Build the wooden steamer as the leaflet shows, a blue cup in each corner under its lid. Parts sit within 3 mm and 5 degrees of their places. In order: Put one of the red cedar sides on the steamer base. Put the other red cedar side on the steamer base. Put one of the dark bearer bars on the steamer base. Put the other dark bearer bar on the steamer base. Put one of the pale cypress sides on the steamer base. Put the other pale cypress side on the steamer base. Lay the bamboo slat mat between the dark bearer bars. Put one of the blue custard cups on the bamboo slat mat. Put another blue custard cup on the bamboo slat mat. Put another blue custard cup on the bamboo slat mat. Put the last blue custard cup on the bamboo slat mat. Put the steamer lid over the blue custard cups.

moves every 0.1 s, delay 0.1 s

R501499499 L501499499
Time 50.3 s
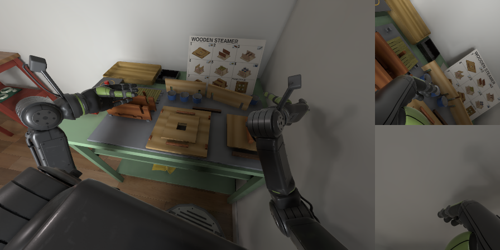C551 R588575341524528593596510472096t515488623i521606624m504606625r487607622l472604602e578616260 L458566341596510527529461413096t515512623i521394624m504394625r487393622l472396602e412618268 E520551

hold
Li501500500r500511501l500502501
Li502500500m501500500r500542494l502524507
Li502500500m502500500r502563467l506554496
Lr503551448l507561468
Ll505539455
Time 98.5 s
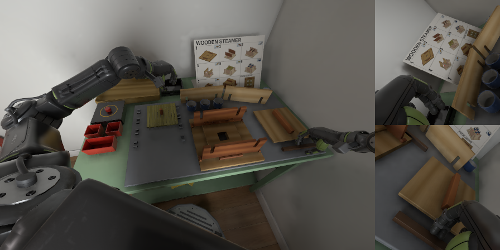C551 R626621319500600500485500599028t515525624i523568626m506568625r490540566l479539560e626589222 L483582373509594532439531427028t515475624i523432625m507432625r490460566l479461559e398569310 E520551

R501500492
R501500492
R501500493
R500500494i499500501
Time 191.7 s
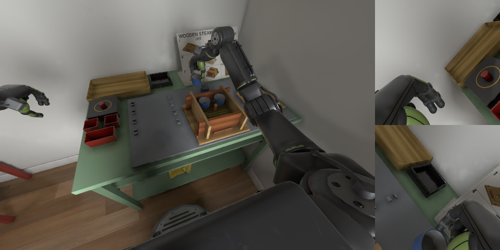C551 R517588401500600501435499576031t515514624i515576625m506544564r490541557l479540552e567578328 L372582337482594529513532406032t515477625i524429625m506430625r490460566l478461560e378582235 E481551

R515485451499488500500t501518498i502482497r499501499
R516493448499487500500t501519497i502481496r500501499l500501499
R516498447499487500500
R516502448499487500500t501518497i502482496r500502499
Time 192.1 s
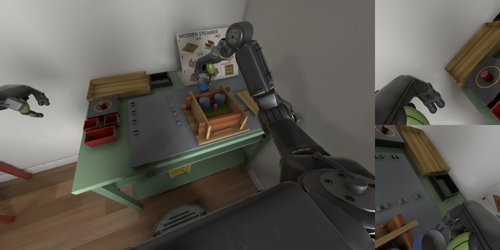C551 R523584382500600501424499565031t515514624i515576625m506545563r490542556l478541551e576583324 L372582337482594529513531406032t515477625i524429625m506430625r490460566l478461560e378582235 E481551

R516505448499487500500t501517498i502483497
R515508451499488500500t501516498
R513509456499489500500e530505479
R510507467498492500500i502484497e529497482
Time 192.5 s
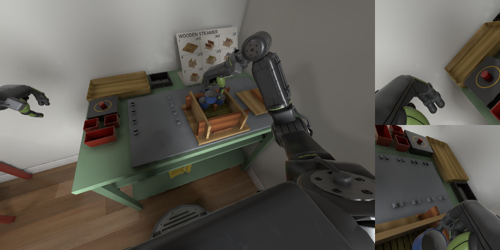C551 R529587362500600501413499550031t515514624i514576625m506545563r490543556l478541551e588589315 L372581337482594529513532406032t515477625i524429625m506430625r490460566l478461560e378582235 E481551

R507505479498495500500e520496488
R503503489
hold
hold
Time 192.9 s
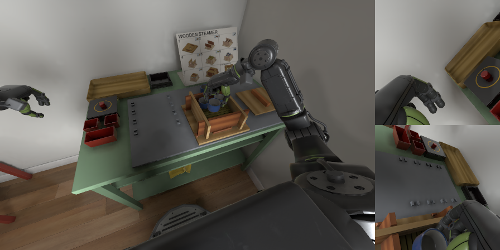C551 R531589354500600500410500545031t515514624i515576625m506545563r490543556l478541551e597589309 L372582337482594529513531406032t515477625i524429625m506430625r490460566l478461560e378582235 E481551

hold
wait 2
R499502500
R497505501
R498510501
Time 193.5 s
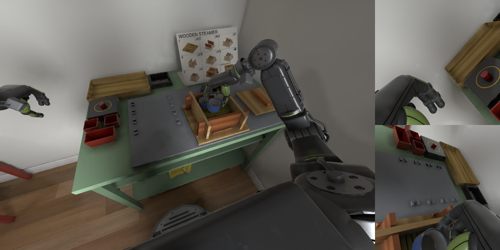C551 R531589354500600500410500545031t515514624i515576625m506545563r490543556l478541551e597589309 L372582337482594529513532406032t515477625i524429625m506430625r490460566l478461560e378582235 E481551

R500513500
R501518499
R501521499
R500519499
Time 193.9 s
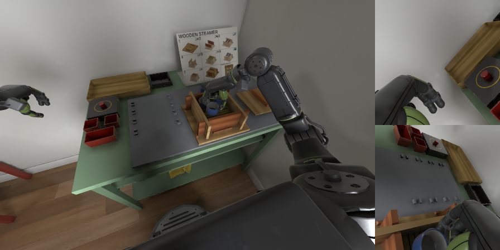C551 R530595355500600500410500545031t515514624i515576625m506545563r490543556l478541551e598591307 L372582337482594529513531406032t515477625i524429625m506430625r490460566l478461560e378582235 E481551

R500515499
R500511499
R500507500
R501503499
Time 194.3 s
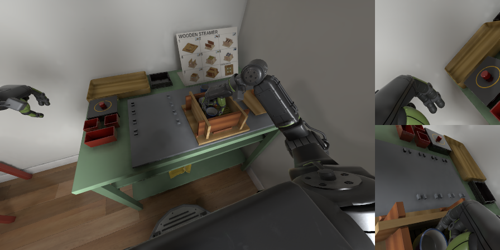C551 R530603355500600500411500545031t515514624i515576625m506545563r490543556l478541551e599594304 L372582337482594529513531406032t515477625i524429625m506430625r490460566l478461560e378582235 E481551

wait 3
Rt500508499i501492499
Rt499500500i500499500
Rt500498500i500502500
Rt500496500i500504500
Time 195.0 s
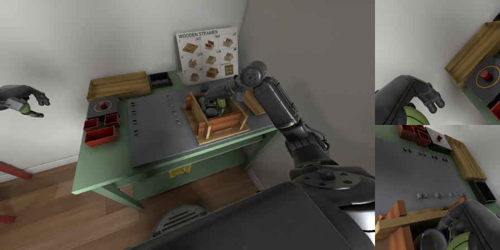C551 R530603355500600500411500545033t515513624i514577625m506545563r490543556l478541551e599595303 L372582337482594529513532406032t515477625i524429625m506430625r490460566l478461560e378582235 E481551

Rt500496500i500504500
Rt500497500
R500499499t501500500i500503500m500499505r500499502l501498502
Rm500500506r500498506l500498505
R500494499t500502500m500500506r500498504l500499504
